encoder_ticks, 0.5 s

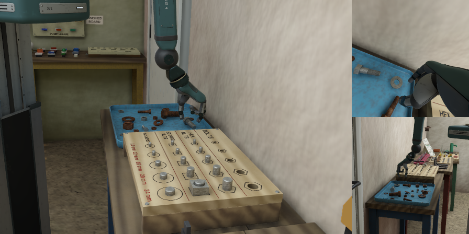R joints -33 73 103 -27 19, 463 296 89, -17 13 -98, 94 31 -12, 27, tips 15 17 125, 15 76 126, 6 43 74. Torso joints 906. Base. Camera 817 -826 486, -32 89 -32, 93 36 5
1669,2877,3216,1742,2268,27,15,17,125,15,76,126,6,43,74,906,0,0,2048

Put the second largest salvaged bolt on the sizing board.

1521,2940,3037,1909,2172,27,15,17,125,15,76,126,6,43,74,906,0,0,2048
